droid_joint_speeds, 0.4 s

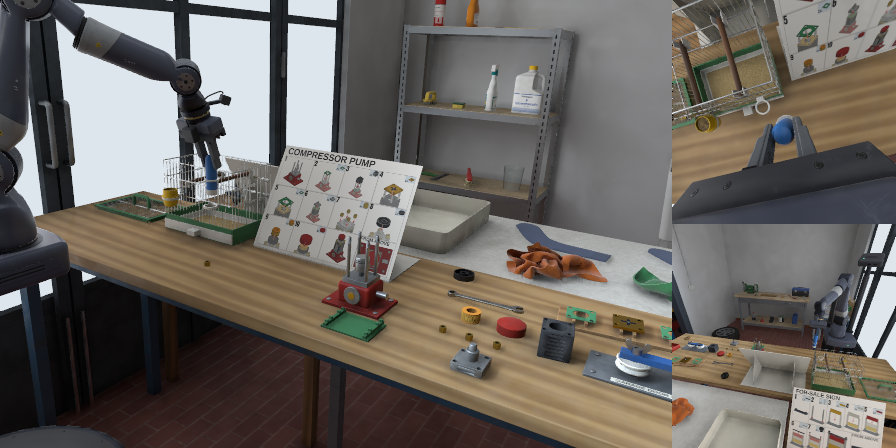R joints 37 22 90 14 52 -44, 464 -250 1069, 34 -1 -94, -1 -100 1, 27. Torso joints 531. Base. Camera -559 -1224 1362, 82 48 -30, 52 -85 4

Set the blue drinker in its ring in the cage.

[-0.33, 0.08, 0.11, -0.05, -0.25, 0.30, 0.80, 0.000, 0.000, 0.000, 0.000]
